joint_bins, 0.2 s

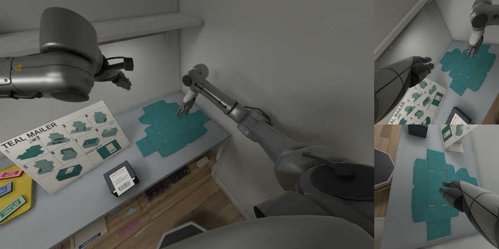R joints 47 33 -29 83 57 -101 -36, 682 -270 172, -13 -44 -89, 26 85 -46, 38, tips 30 105 101, 29 152 108, 5 166 110, -19 157 105. L joints 91 54 -69 134 70 -91 91, 545 59 428, -7 5 -100, -99 14 7, 37, tips 30 -105 101, 29 -150 111, 5 -165 110, -19 -157 105. Torso joints 824. Base. Head -19 48. Camera 131 -27 722, 64 -22 -74, -32 -95 0

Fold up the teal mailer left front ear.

137 123 113 104 124 135 103 93 128 128 128 128 128 128 128 128 128 128 128 128 115 130 123 131 125 139 104 93 128 128 128 128 125 124 128 128 128 128 128 128 128 128 128 128 128 128
